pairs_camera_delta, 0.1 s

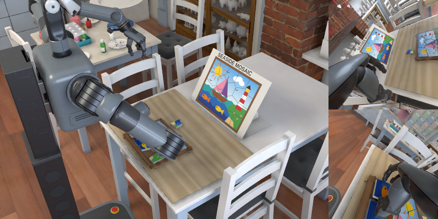R -144 108 1770, 4 79 61, -33 -56 76, 26, tips 17 17 108, 27 76 109, 6 44 64, -13 42 56. L -134 -281 1886, 5 80 59, -96 -13 26, 30, tips 16 -15 124, 26 -78 125, 6 -44 75, -13 -40 66. Base. Camera 1903, -6 -80 -59

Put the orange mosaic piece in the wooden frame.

R: position x=+0 y=+0 z=+1 rotation rx=-0.6 ry=-0.5 rz=+1.1 grip=-15 thumb thumb_x=+2 thumb_y=+7 thumb_z=-1 index index_x=+0 index_y=-8 index_z=-2 middle middle_x=+0 middle_y=+0 middle_z=+0 ring ring_x=+0 ring_y=+0 ring_z=+0 | L: position x=+0 y=+0 z=+0 thumb thumb_x=+0 thumb_y=+0 thumb_z=+0 index index_x=+0 index_y=+0 index_z=+0 middle middle_x=+0 middle_y=+0 middle_z=+0 ring ring_x=+0 ring_y=+0 ring_z=+0 | base forward=+0 left=+0 turn_left=+0.0
